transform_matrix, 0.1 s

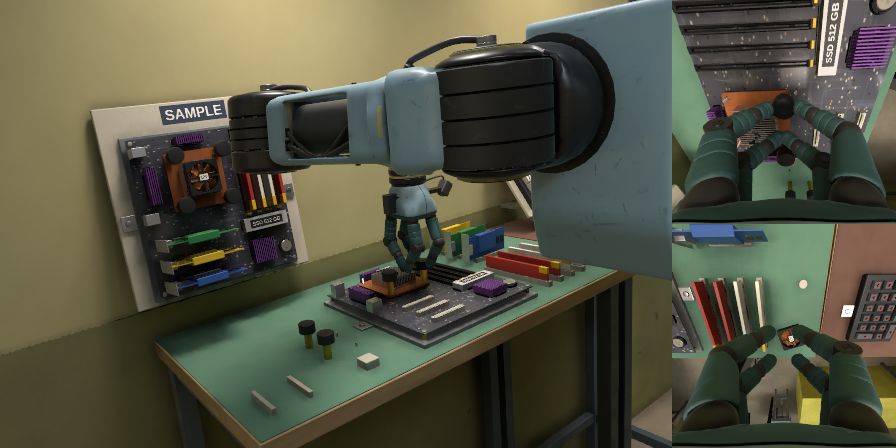R 385 -326 126, 0 0 -100, 0 -100 0, 16, tips 19 -16 131, 19 16 131, -19 16 131, -19 -17 131. L 439 7 73, 0 0 -100, -100 5 0, 17, tips 20 16 130, 19 -17 130, -19 -6 129, -19 3 129. Base. Camera -227 592 350, 82 -54 -22, -57 -82 -11
right matrix: 1.000 0.002 0.000 0.385 0.002 -1.000 0.000 -0.326 0.000 0.000 -1.000 0.126; gripper: 0.016; thumb: 0.019 -0.016 0.131; index: 0.019 0.016 0.131; middle: -0.019 0.016 0.131; ring: -0.019 -0.017 0.131
left matrix: -0.046 -0.999 0.003 0.439 -0.999 0.046 0.001 0.007 -0.001 -0.003 -1.000 0.073; gripper: 0.017; thumb: 0.020 0.016 0.130; index: 0.019 -0.017 0.130; middle: -0.019 -0.006 0.129; ring: -0.019 0.003 0.129
base: 0.000 0.000 0.000

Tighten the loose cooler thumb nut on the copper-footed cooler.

right thumb: 0.018 -0.016 0.131; index: 0.019 0.017 0.131; ring: -0.019 -0.016 0.131
left matrix: -0.059 -0.998 0.003 0.439 -0.998 0.059 -0.002 0.006 0.002 -0.003 -1.000 0.074; gripper: 0.000; thumb: 0.020 0.015 0.130; index: 0.019 -0.018 0.130; middle: -0.019 -0.007 0.129; ring: -0.019 0.002 0.129
